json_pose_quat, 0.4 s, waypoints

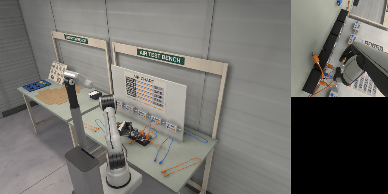R 515 264 948, 80 -50 -34, 53 85 1, 14, tips 25 41 154, 24 92 157, 9 62 105, -14 57 94, -30 55 85. Base. Camera -537 -763 2063, 67 57 -46, 64 -77 -2
{"arm": {"position": [0.515, 0.264, 0.948], "rotation": [0.555, 0.230, 0.784, -0.155], "gripper": 0.014, "thumb": [0.025, 0.041, 0.154], "index": [0.024, 0.092, 0.157], "middle": [0.009, 0.062, 0.105], "ring": [-0.014, 0.057, 0.094], "little": [-0.030, 0.055, 0.085]}, "base": [0.000, 0.000, 0.000]}

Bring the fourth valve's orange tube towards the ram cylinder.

{"arm": {"position": [0.514, 0.266, 0.956], "rotation": [0.555, 0.229, 0.786, -0.150], "gripper": 0.024, "thumb": [0.024, 0.032, 0.154], "index": [0.023, 0.101, 0.157], "middle": [0.009, 0.061, 0.105], "ring": [-0.014, 0.058, 0.094]}}
